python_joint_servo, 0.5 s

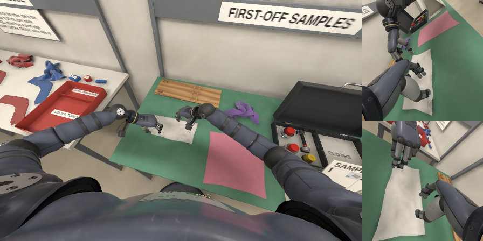R joints 38 20 -61 92 42 -54 0, 506 33 930, 4 5 -100, 55 84 6, 39, tips 15 20 124, 24 74 126, 7 74 125, -10 40 66, -21 39 60. L joints 32 57 -59 101 -84 46 120, 431 193 921, 2 -12 -99, -19 97 -12, 40, tips 15 -19 125, 24 -74 126, 6 -74 125, -10 -40 66, -21 -39 59. Torso joints 848. Base. Head 6 57. Camera 119 7 1546, 54 5 -84, 10 -100 0
right.servo_j([0.665, 0.357, -1.069, 1.607, 0.735, -0.944, -0.002])
right.gripper.move(0.039)
right.move_thumb(0.015, 0.020, 0.124)
right.move_index(0.024, 0.074, 0.126)
right.move_middle(0.007, 0.074, 0.125)
right.move_ring(-0.010, 0.040, 0.066)
right.move_little(-0.021, 0.039, 0.060)
left.servo_j([0.553, 1.003, -1.027, 1.759, -1.465, 0.802, 2.099])
left.gripper.move(0.040)
left.move_thumb(0.015, -0.019, 0.125)
left.move_index(0.024, -0.074, 0.126)
left.move_middle(0.006, -0.074, 0.125)
left.move_ring(-0.010, -0.040, 0.066)
left.move_little(-0.021, -0.039, 0.059)
torso.move(0.848)
base.move(0.000, 0.000, 0.000)
head.move(0.100, 0.999)

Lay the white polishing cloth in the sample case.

right.servo_j([0.827, 0.158, -1.141, 1.200, 1.087, -0.919, -0.500])
left.servo_j([0.696, 0.781, -1.127, 1.644, -1.579, 1.005, 2.045])
head.move(0.102, 0.998)
